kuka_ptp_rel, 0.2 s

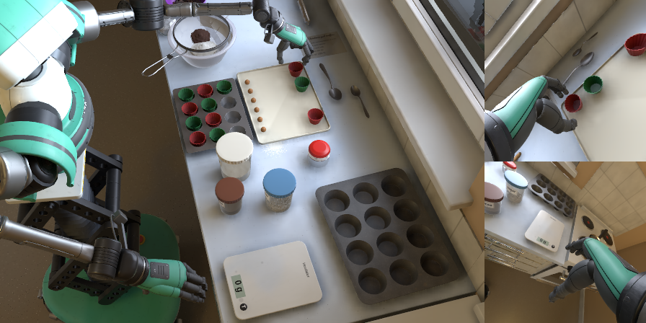R joints 27 146 -54 136 -44 13 163, 298 -435 193, 0 0 -100, 100 0 0, 96, tips 15 -12 123, 21 106 124, 4 106 125, -13 107 122, -28 104 102. L joints 66 35 -54 45 62 -52 0, 684 349 58, -1 -1 -100, -100 7 1, 58, tips 15 -10 124, 24 -83 125, 6 -83 125, -10 -40 65, -22 -39 59. Torso joints 351. Base. Camera 421 -931 1338, 4 58 -82, 99 -10 -2

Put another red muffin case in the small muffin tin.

R: PTP_REL {A1 -0.13, A2 0.07, A3 0.14, A4 0.05, A5 0.02, A6 -0.07, A7 0.11}
L: PTP_REL {A1 1.04, A2 -1.59, A3 0.10, A4 -3.21, A5 -0.13, A6 0.41, A7 -0.70}
L: GRIP(58.1)
